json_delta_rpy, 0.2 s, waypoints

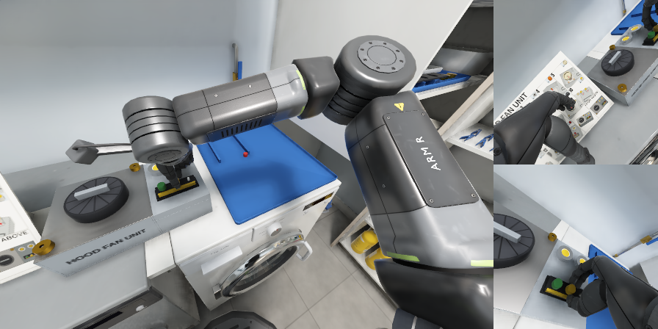R 468 31 128, 0 0 -100, 100 1 0, 20, tips 14 29 124, 24 64 126, 6 62 125, -10 41 58, -22 41 53. L 331 422 204, 0 0 -100, -100 9 0, 96, tips 15 12 123, 21 -106 124, 4 -106 125, -13 -107 122, -28 -104 102. Base. Head -20 35. Camera 141 -28 445, 69 -28 -67, -34 -94 5

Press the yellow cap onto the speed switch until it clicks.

{"right": {"position": {"x": -0.3, "y": 1.3, "z": 4.1}, "grip": 0.22, "thumb": {"thumb_x": -0.1, "thumb_y": 0.1, "thumb_z": 0.0}, "index": {"index_x": 0.0, "index_y": 0.1, "index_z": 0.0}, "middle": {"middle_x": 0.0, "middle_y": 3.0, "middle_z": 1.0}, "ring": {"ring_x": 0.0, "ring_y": -1.0, "ring_z": 6.0}, "little": {"little_x": 0.0, "little_y": -1.0, "little_z": 2.0}}, "left": {"position": {"x": 0.0, "y": -0.1, "z": 0.0}, "rotation": {"roll": 0.0, "pitch": -0.1, "yaw": 0.0}}, "base": {"forward": 0.0, "left": -0.1, "turn_left": 0.0}}
